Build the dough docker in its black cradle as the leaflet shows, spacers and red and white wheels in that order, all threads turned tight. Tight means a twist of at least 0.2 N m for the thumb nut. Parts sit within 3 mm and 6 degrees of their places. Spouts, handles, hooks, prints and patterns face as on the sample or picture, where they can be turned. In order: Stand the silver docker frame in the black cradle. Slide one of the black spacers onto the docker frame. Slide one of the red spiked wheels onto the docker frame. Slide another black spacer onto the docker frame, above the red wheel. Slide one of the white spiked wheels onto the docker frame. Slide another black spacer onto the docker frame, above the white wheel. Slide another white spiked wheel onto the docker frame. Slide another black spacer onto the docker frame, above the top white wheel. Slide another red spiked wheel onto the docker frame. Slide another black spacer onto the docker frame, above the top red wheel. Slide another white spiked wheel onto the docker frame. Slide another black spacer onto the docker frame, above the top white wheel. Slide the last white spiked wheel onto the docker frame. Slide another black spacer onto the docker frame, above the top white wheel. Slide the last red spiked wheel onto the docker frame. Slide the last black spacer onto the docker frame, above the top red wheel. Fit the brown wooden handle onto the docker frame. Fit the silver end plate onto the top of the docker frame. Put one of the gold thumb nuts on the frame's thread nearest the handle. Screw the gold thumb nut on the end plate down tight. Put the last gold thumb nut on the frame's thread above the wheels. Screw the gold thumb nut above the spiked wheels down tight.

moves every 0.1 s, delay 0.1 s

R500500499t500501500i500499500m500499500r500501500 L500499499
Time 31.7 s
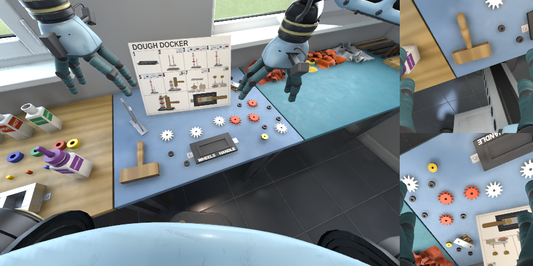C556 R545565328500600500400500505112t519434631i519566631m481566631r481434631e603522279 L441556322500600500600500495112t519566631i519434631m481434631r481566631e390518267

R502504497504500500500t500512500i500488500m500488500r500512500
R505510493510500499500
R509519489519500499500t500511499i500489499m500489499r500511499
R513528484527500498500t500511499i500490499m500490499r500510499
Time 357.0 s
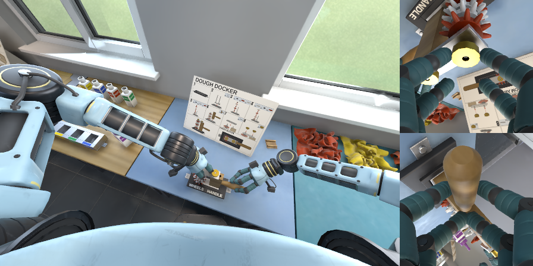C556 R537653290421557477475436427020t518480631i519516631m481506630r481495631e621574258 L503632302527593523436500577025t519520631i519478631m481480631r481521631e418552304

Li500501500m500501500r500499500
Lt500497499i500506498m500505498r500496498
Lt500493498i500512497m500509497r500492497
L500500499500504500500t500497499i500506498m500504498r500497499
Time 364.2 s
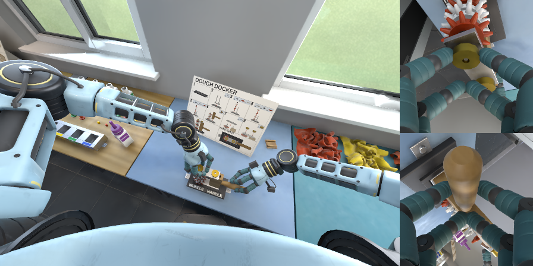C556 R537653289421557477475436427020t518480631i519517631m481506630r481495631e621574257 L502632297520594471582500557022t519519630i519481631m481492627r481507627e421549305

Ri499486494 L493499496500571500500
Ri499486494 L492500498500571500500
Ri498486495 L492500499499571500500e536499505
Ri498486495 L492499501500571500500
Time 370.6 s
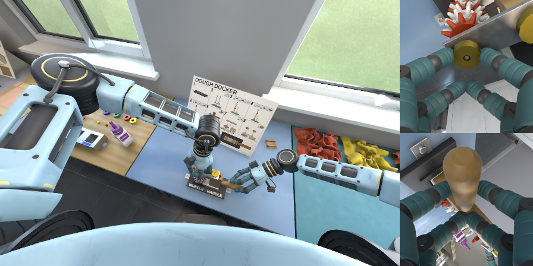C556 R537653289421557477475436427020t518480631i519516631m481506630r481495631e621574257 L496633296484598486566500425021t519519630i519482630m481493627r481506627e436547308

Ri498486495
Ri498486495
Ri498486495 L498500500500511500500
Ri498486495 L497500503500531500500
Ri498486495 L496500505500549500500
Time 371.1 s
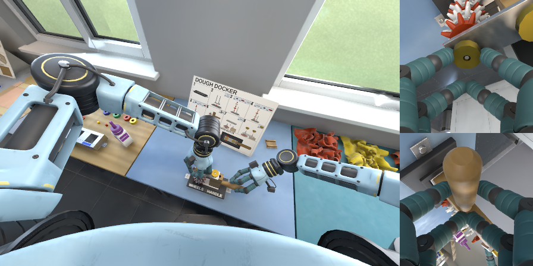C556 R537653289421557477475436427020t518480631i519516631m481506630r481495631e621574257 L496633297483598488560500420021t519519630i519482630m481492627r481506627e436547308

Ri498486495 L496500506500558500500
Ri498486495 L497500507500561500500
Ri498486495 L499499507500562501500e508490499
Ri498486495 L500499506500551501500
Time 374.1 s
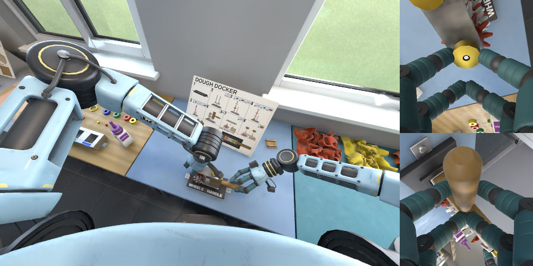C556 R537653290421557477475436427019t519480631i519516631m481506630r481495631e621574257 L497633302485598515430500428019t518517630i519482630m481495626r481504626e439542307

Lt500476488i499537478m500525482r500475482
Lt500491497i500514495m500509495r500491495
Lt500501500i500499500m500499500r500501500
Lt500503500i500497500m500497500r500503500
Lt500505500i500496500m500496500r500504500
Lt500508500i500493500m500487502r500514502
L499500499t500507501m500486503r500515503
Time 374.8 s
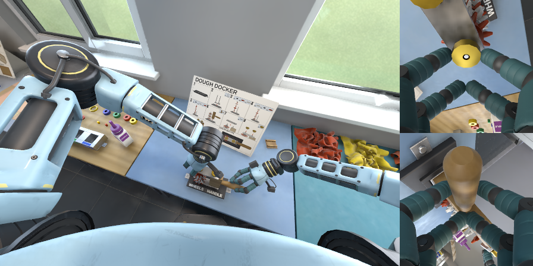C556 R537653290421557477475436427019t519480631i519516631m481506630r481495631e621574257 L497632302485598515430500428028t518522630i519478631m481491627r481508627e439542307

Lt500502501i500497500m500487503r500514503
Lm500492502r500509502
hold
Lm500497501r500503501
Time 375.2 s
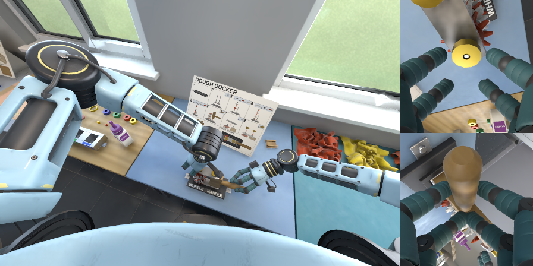C556 R537653290421557477475436427019t519480631i519516631m481506630r481495631e621574257 L497633302485598515431500428036t518526631i519474631m481477630r481524630e439542307

hold
hold
L497500496500477500500
L496500494500454500500
L496500491500439500500
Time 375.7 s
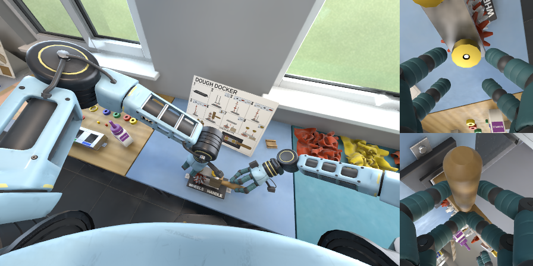C556 R537653290421557477475436427019t519480631i519516631m481506630r481495631e621574257 L496633302483598512442500419036t518526631i519474631m481475631r481525631e440543308

L497499491500434500500
L499498490500433500500e494507501
L500497491501433500500e493503500
L502496491501433500500
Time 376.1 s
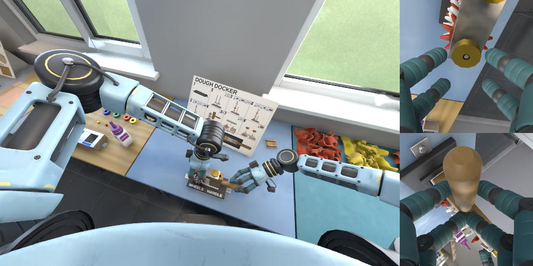C556 R537653289421557477475436427019t519480631i519516631m481506630r481495631e621574257 L496633299479598496517500401036t518526631i519474631m481475631r481526631e438546308

L503496491500433500500
L505496493500433499500
L506497494500433499500
L507498496500433500500
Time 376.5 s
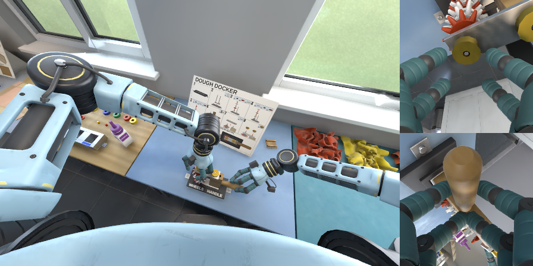C556 R537653289421557477475436427019t519480631i519516631m481506630r481495631e621574257 L497631296489598483583500445036t518526631i519474631m481475631r481526631e433547307

L508499497500433500500e486497498
L508499499500433500500
L508499501500433500500
L507500502500432500500
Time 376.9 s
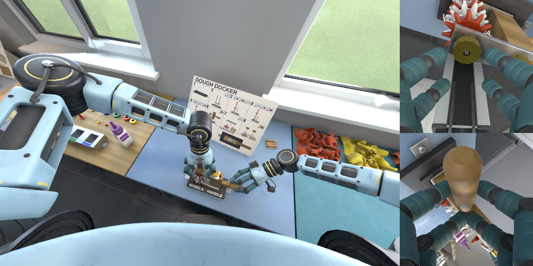C556 R537653289421557477475436427019t519480631i519516631m481506630r481495631e621574257 L501631295505598480597500523036t518526631i519474631m481475631r481526631e428546306

L506500504500432499500
L505500505500433499500
L504499506500433499500
L502499507500433500500e499493499
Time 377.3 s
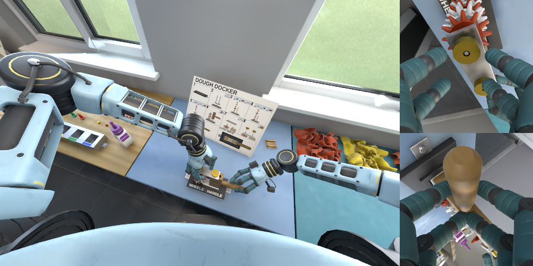C556 R537653290421557477475436427019t519480631i519516631m481506630r481495631e621574258 L504632297518598490550500587036t518526631i519474631m481475631r481526631e424545305

L500499507500432500500e502495500
L499499507500432499500e504497501
L497500507500432499500
L496500507500433499500
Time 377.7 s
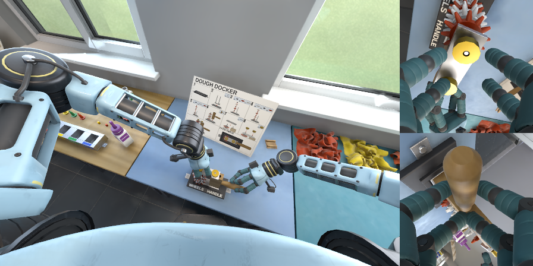C556 R537654290421557477475436427019t519480631i519516631m481506630r481495631e620574258 L504632301519598507470500596036t518526631i519474631m481475631r481526631e425544306

L495500506500435499500
Re501500501 L496499502500447499500e498538501
L497499500500460499500e486581491
L496500500500468500500e483611477
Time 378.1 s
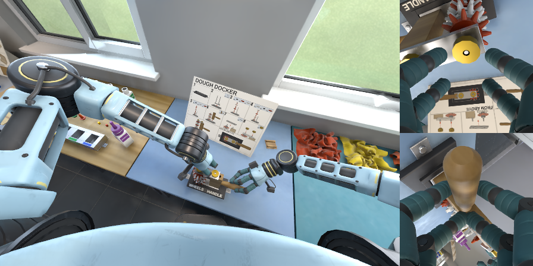C556 R537653290421557477475436427019t519481631i519516631m481506630r481495631e620574258 L502631303511598518415500552036t518526631i519474631m481475631r481526631e424557306

L493500503501471500500e491615463
L492501503501470501500e505606451
L492501501501464501500e523601435
L491503500500466501500e527579438
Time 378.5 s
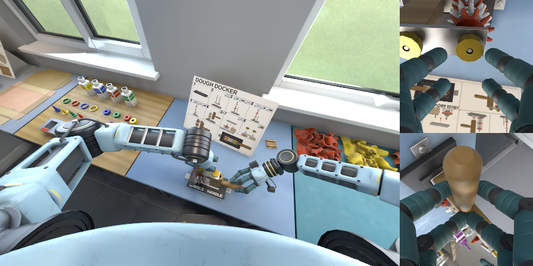C556 R537653289421557477475436427019t519480631i519516631m481506630r481495631e621574258 L502630304505598521402501519036t518526631i519474631m481475631r481526631e426595291

L492504498500476501500e520547457
L495503498
L498501499501497500500
hold
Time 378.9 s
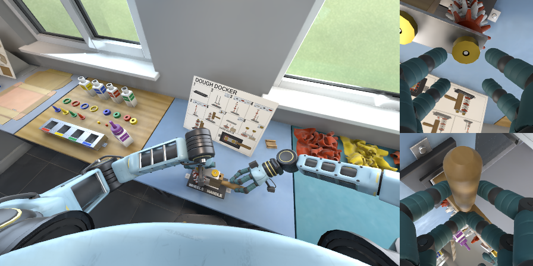C556 R537653290421557477475436427019t519480631i519516631m481506630r481495631e621574258 L499631304499598521400500493036t518526631i519474631m481475631r481526631e430606280

hold
hold
L503498498500523500500
L506496497500545500500e482479520
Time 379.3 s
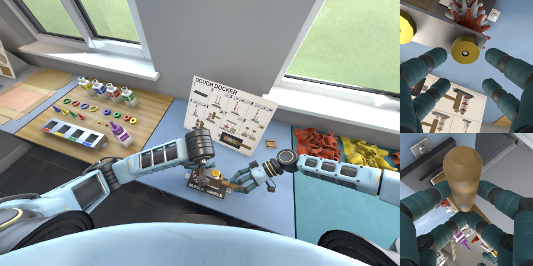C556 R537653290421557477475436427019t519480631i519516631m481506630r481495631e621574258 L500631304500598521400500499036t518526631i519474631m481475631r481526631e430606281

L507495496500561500500e476471524
L506495495500565500500
L505496494500567500500
L504498492500567500500
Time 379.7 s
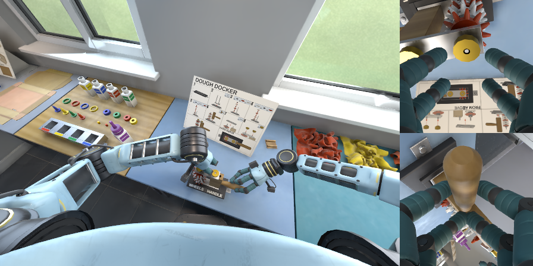C556 R537653290421557477475436427019t519480631i519516631m481506630r481495631e621574258 L503630302514598516427499568036t518526631i519474631m481475631r481526631e422597288

L503499492500567500500
L502500491499567500500
L501499491499567500500
L499499490499567500500
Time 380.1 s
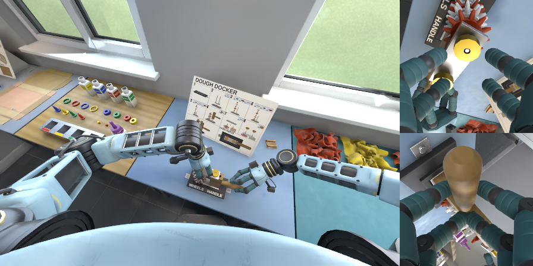C556 R537653290421557477475436427019t519480631i519516631m481506630r481495631e621574258 L504630299520598500500500600036t518526631i519474631m481475631r481526631e418590292

L497499491500567500500
L495499492500567499500
L494499493500566499500
L492500494500566500500
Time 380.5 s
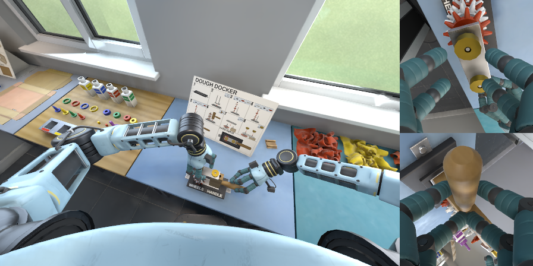C556 R537653290421557477475436427019t519480631i519516631m481506630r481495631e621574258 L503630296514598485572500569036t518526631i519474631m481475631r481526631e419585295

L492500495500567500500
L491501497500567500500
L491501499500567500500
L491503500500567500500
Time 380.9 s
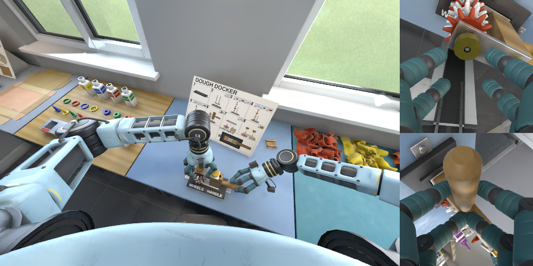C556 R537653290421557477475436427019t519480631i519516631m481506630r481495631e621574258 L500630295499598480600500495036t518526631i519474631m481475631r481526631e424581299

L491504501500567501500
L491505504500567501500
L493504505500567500500
Ri501480491 L494504506500563500500
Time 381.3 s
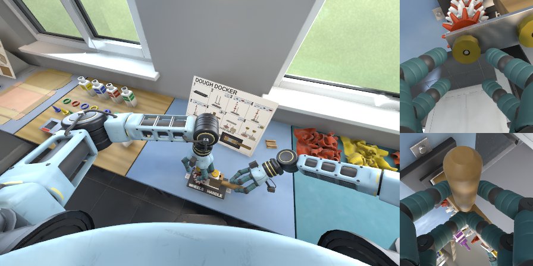C556 R537653290421557477475436427019t519480631i519516631m481506630r481495631e621574258 L496632296484598487565500424036t518526631i519474631m481475631r481526631e429576303

Ri501480491 L496503504500544500500
Ri501480491
Ri501480491 L499500500500507500500
Ri501480491
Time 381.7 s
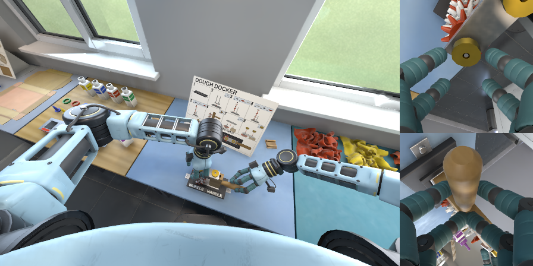C556 R537653290421557477475436427019t519480631i519516631m481506630r481495631e621574258 L496633298480598494531500405036t518526631i519474631m481475631r481526631e430574304

Ri501480491
Ri502480491
Ri502480491 Lt500493499i500510498m500510498r500489498
Ri502480491 Lt500496500i500504500m500504500r500496500
Ri502480491 Lt500496500i500504500m500504500r500496500
Ri502480491 Lt500496501i500498501m500503501r500497501
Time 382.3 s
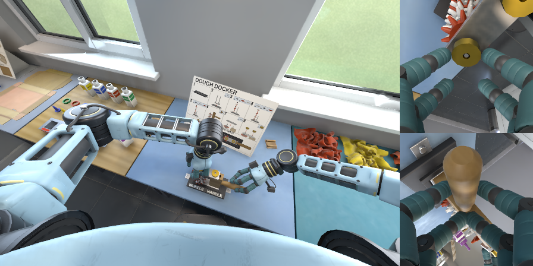C556 R537653290421557477475436427019t519480631i519516631m481506630r481495631e621574258 L496633298480598494531500405027t518521631i519478630m481479630r481520631e430574304

Ri502480491
Ri502480491 Lt500501500m500504500r500496500
Ri502480491 L499500499m500505500r500495500
Ri502480491 Lm500505500r500495500
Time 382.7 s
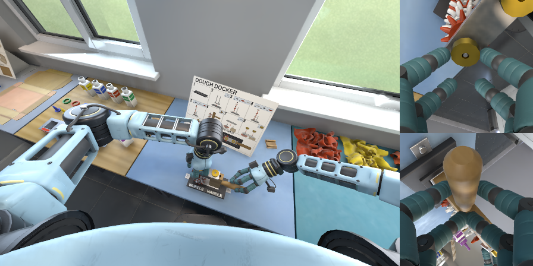C556 R537653290421557477475436427019t519480631i519516631m481506630r481495631e621574258 L496633298480598494531500405028t518521631i519477631m481484631r481516631e430574304

Ri502480491 Lm500505500r500495500
Ri502480491 Lm500505500r500495500
Ri502480491 Lm500505500r500495500
Ri502480491 Lm500505500r500495500
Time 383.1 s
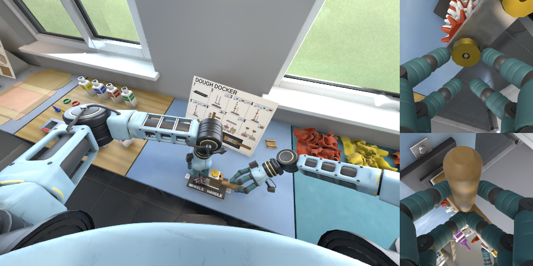C556 R537653290421557477475436427019t519480631i519516631m481506630r481495631e621574258 L496633298480598494531500405028t518522631i519477631m481489631r481510631e430574304

Ri502480491 Lm500505500r500495500
Ri502480491 Lm500505500r500495500
Ri502480491 Lt500491497i500513496m500511494r500488494
Ri502480491 Lt500478491i500532486m500528481r500472481
Ri502480491 Lt500498499i500503499m500504498r500495498
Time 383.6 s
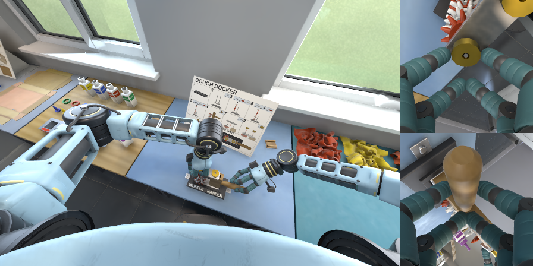C556 R537653290421557477475436427019t519480631i519516631m481506630r481495631e621574258 L496633298480598494531500405023t518519630i519479630m481494631r481505631e430574304

Ri502480491 Lt500487496i500521492m500522488r500478488
Ri502480491 L500499499t500476488i500537479m500536473r500464472
Ri502480491 L500499499500502500500t500469483i500545469m500542462r500458461
Ri502480491 L500499501499512500500
Ri502480491 L499499502499523500500t501471484
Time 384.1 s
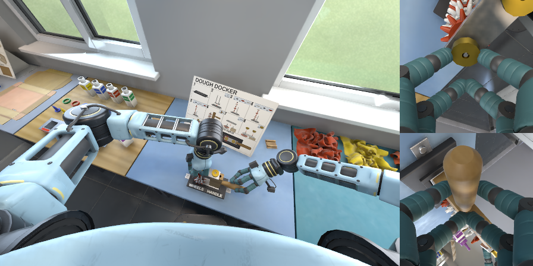C556 R537653289421557477475436427019t519480631i519516631m481506630r481495631e621574258 L496633298480598494530500404020t518517629i519480630m481495630r481504630e431574304

Ri502480491 L500499503500531500500
Ri502480491 L500499503500532499500
Ri502480492 L500499501500523499500
Rt499512496i503480492 L500500500
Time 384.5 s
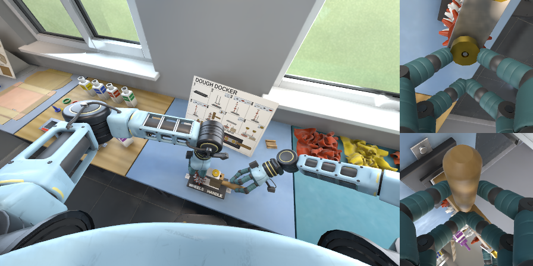C556 R538653289421557477475436427019t519480631i519516631m481506630r481495631e621574258 L495633299479598501496500400019t519516629i519481630m481495630r481504630e431571305

Ri503480492
Ri503480491
Ri503480491
Ri503480491 Lt500478489i500536479m500534474r500466473
Ri503480491 Lt500492497i500514495m500513493r500487493
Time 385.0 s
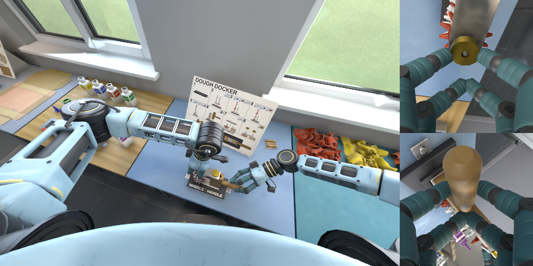C556 R538653289421557477475436427019t518480631i519516631m481506630r481495631e621574258 L495633300479598502490500400020t519517629i519480630m481495630r481504630e431571305

Ri503480491 Lt500501500i500499500m500499500r500501500
Ri503480491 Lt500503500i500497500m500497500r500503500
Ri503480491 Lt500504500i500496500m500495500r500505500
Ri503480491 Lt500509501i500492500m500483500r500517500
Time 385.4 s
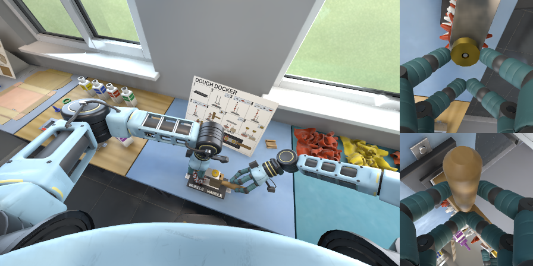C556 R537653290421557477475436427019t518480631i519516631m481506630r481495631e621574258 L495633300479598502490500401027t519521630i519477631m481492631r481508631e431571305

Ri503480491 Lt500510501
Ri502480491 Lt500504501i500498500r500513500
Ri502480491 Lt500498501i500503501m500494500
Ri502480491
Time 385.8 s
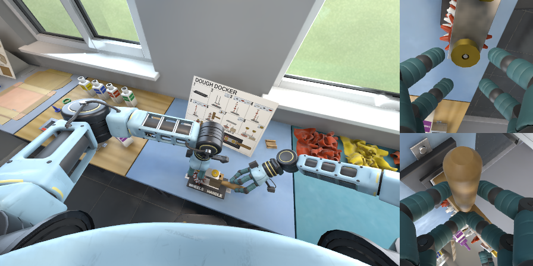C556 R537653290421557477475436427019t518480631i519516631m481506630r481495631e620574258 L496633300479598502490500400038t519527631i519472631m481477631r481524631e431571305

Ri502480491 Li500503500
Ri502480491
Ri502480491
Ri502480491
Ri502480491 L499499499500499500500e500504499
Ri502480491 L499499498500490500500
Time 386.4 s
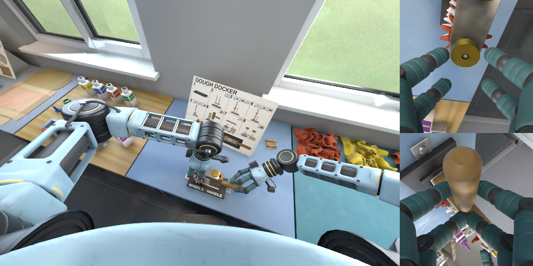C556 R537653290421557477475436427019t518480631i519516631m481506630r481495631e620574258 L495633300479598502490500400033t519525631i519476631m481476631r481525631e431571305

Ri502480491 L499499496500480500500
Ri502480491 L499500495500473500500
Ri502480491 L500500495500470500500
Ri502480491 L500500495500469500500
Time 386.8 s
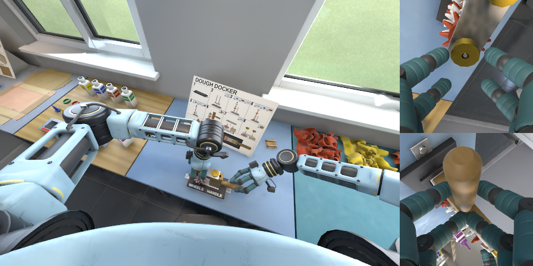C556 R537653290421557477475436427019t518480631i519516631m481506630r481495631e621574258 L496633298480598496518500402033t519525631i519476631m481476631r481525631e431574304

Ri502480491 L500500495500471500500t500494500i500504500m500505500r500495500
Ri502480491 L500499497500480500500
Ri502480491 L499500498500490500500t500494500i500504500r500495500
Ri502480491 L499500499t500496500i500504500m500505500r500495500
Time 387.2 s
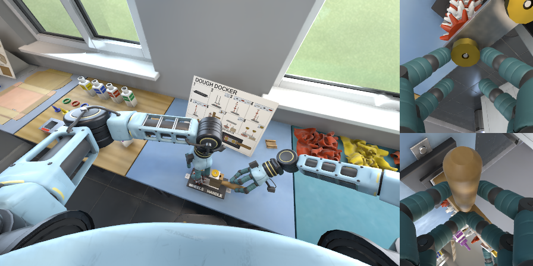C556 R537653290421557477475436427019t518480631i519516631m481506630r481495631e621574258 L496633297481598491544500410025t519519632i519479631m481480631r481520631e430575303

Ri502480491 Lt500498500i500501500m500501500r500499500
Ri502480491 Lt500495498i500506498m500505498r500495498
Ri502480492 Lt500492497i500511497m500509497r500491497
Ri502480492 Lt500491497i500513496m500511496r500489496
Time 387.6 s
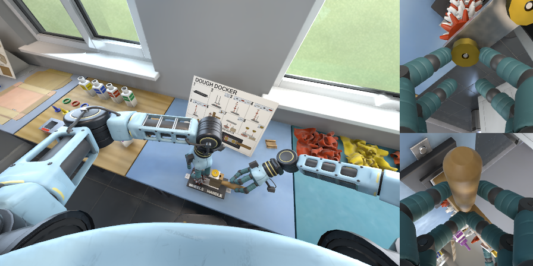C556 R537653290421557477475436427019t518480631i519516631m481506630r481495631e621574258 L496633297481598491544500410022t519518631i519480631m481485630r481515630e430575303

Ri502480491 Lt500492497
Ri502480491 Lt500490497i500514496m500506498r500494498
Ri502480491 Lm500503499
Ri502480491
Ri502480491
Ri502480491 Lt500492497i500512496m500499500r500501500
Ri502480491 Lt500490496i500515495m500502499r500498499
Ri502480491 Lt500480491i500530486m500516491r500483491
Ri502480491 Lt500470483i500543471m500530478r500470478
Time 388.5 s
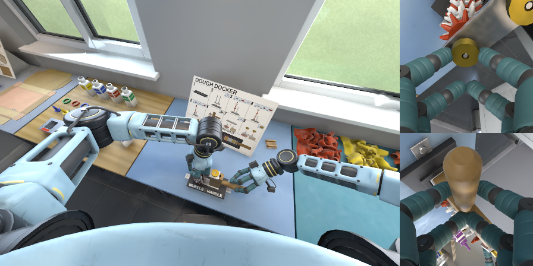C556 R537653290421557477475436427019t518480631i519516631m481506630r481495631e621574258 L496633297481598491544500410020t519517631i519480631m481494626r481506627e430575303

Ri502480491 Lt500468481i500546467m500531476r500469475
Ri502480491 L499499499500502500500t500467481m500531476r500469475
Ri501480491 L498499500500511500500i500546466
Ri501480491 L498499502500522500500
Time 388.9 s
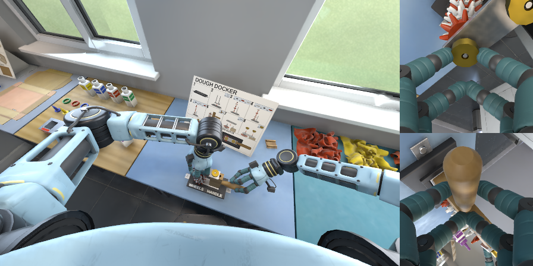C556 R537653290421557477475436427019t518480631i519516631m481506630r481495631e621574258 L496633297481598491540500409019t519516630i519481631m481495626r481505626e430575303

Ri501480491 L498499503500530500500t499468481
Ri501480491 L498499503500532500500
Ri501480491 L499499502500523500500
Ri501480491
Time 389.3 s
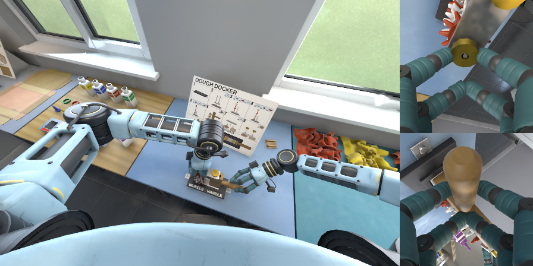C556 R537653289421557477475436427019t518480631i519516631m481506630r481495631e621574258 L496633299479598499507500400019t518516630i519481631m481495626r481505626e431572304

Ri501480491
Ri501480491
L499499499
L499499499500502499500
L499499501500512499500
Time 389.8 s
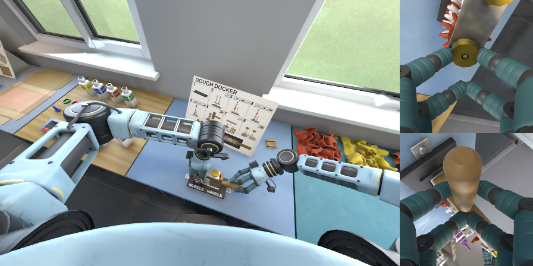C556 R537653289421557477475436427019t518480631i519516631m481506630r481495631e621574258 L496633299479598499504500400019t518516630i519481631m481495626r481505626e431572304

L499499502500524499500
L500499503500532500500
L500499503500533500500
L500499502500524500500
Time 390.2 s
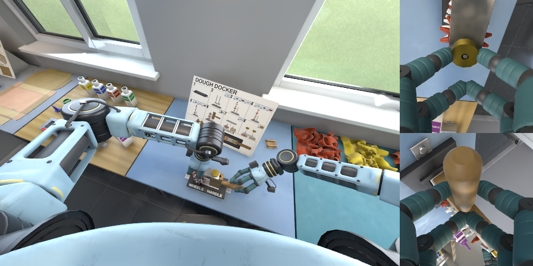C556 R537653289421557477475436427019t518480631i519516631m481506630r481495631e621574258 L496633300480598506472500404019t518516630i519481631m481495626r481505626e431570305

hold
hold
hold
hold
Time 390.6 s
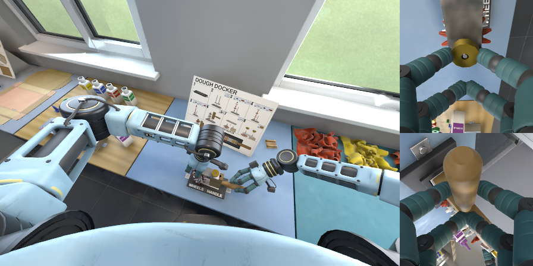C556 R537653289421557477475436427019t518480631i519516631m481506630r481495631e621574258 L496633301481598508462500408019t518516630i519481631m481495626r481505626e431569305

L500499500500512500500
L501499502500524500500
L502499502499532500500
L502499502499532500500
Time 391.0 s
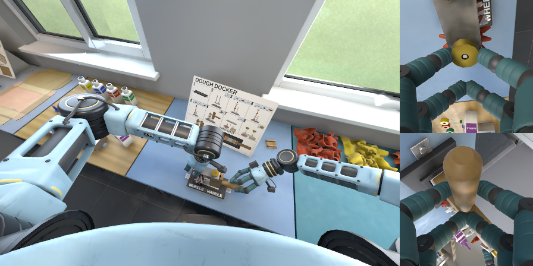C556 R537653289421557477475436427019t518480631i519516631m481506630r481495631e621574258 L496633302483598512442500418019t518516630i519481631m481495626r481505626e431567306

L502499501500523500500
hold
hold
R499499499500500500500
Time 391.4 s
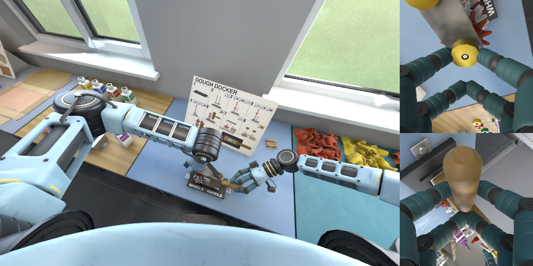C556 R537653289421557477475436427019t518480631i519516631m481506630r481495631e621574258 L497633302485598516427500431019t518516630i519481631m481495626r481505626e431565306

hold
Lt500475488i499538477m500524483r500475483
Lt500491497i500515495m500509495r500491495
Lt500501500i500499500m500499500r500501500
Lt500503500i500497500m500497500r500503500
Lt500504500i500495500m500496500r500504500
L499499499t500507500i500493500m500488503r500513503
